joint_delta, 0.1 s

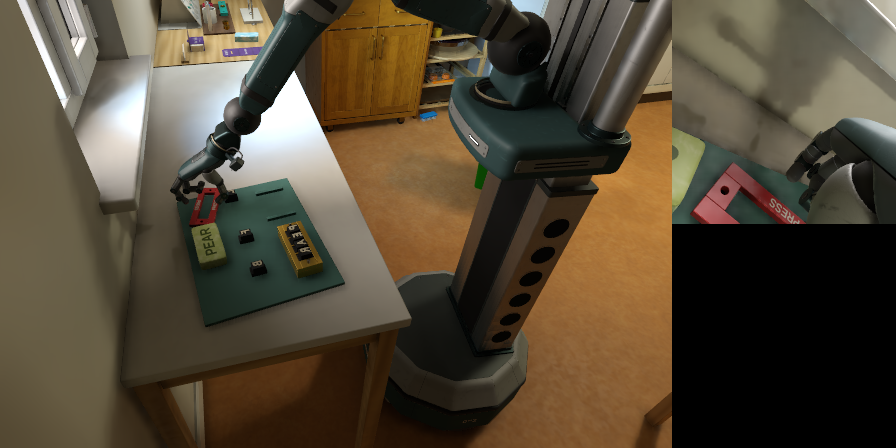R joints 2 61 85 -3 4, 720 -6 840, 0 5 -100, 100 -10 0, 39, tips 15 10 115, 15 84 116, 6 44 74. Torso joints 702. Camera 542 796 1479, -12 -73 -67, -99 14 3

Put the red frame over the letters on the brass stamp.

R500522489488500501t500500500i500500500m500500500
